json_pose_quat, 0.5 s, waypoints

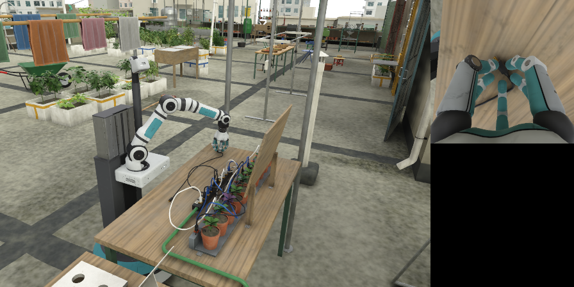R 423 463 34, -14 7 -99, 88 -46 -16, 31, tips 0 -23 147, 22 -8 147, 14 19 146, -13 19 146, -22 -7 147. Base. Camera 1231 -1438 983, -37 84 -40, 91 42 3
{"arm": {"position": [0.423, 0.463, 0.034], "rotation": [0.067, -0.852, -0.517, 0.044], "gripper": 0.031, "thumb": [0.000, -0.023, 0.147], "index": [0.022, -0.008, 0.147], "middle": [0.014, 0.019, 0.146], "ring": [-0.013, 0.019, 0.146], "little": [-0.022, -0.007, 0.147]}, "base": [0.000, 0.000, 0.000]}

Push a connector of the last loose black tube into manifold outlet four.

{"arm": {"position": [0.418, 0.465, 0.014], "rotation": [0.068, -0.852, -0.517, 0.044], "index": [0.023, -0.008, 0.146], "middle": [0.014, 0.019, 0.147], "ring": [-0.014, 0.019, 0.146], "little": [-0.023, -0.007, 0.147]}}
